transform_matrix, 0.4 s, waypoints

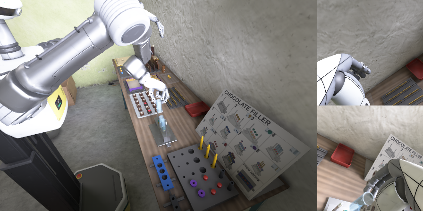R 581 -48 218, 0 -1 -100, 96 -30 0, 22, tips 15 30 134, 26 68 135, 7 68 136, -11 47 60. L 656 251 472, 0 0 -100, -100 0 0, 104, tips 9 10 133, 25 -112 135, 6 -113 135, -11 -113 131. Base. Camera 371 -698 697, 24 76 -60, 94 -33 -4
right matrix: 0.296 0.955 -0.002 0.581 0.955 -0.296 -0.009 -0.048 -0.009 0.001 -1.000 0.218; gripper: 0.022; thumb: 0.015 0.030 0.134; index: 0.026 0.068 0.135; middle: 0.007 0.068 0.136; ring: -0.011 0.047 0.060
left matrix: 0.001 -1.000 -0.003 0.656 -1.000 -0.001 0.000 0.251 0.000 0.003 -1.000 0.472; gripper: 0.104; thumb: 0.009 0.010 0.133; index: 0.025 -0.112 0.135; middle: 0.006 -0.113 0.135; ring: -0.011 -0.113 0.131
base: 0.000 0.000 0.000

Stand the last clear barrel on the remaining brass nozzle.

right matrix: 0.296 0.955 0.001 0.581 0.955 -0.296 -0.007 -0.048 -0.006 0.003 -1.000 0.153; gripper: 0.008; thumb: 0.016 0.045 0.130; index: 0.025 0.063 0.133; middle: 0.006 0.059 0.132; ring: -0.011 0.046 0.060
left matrix: 0.000 -1.000 -0.001 0.656 -1.000 0.000 0.000 0.251 0.000 0.001 -1.000 0.472
base: 0.000 0.000 -0.001
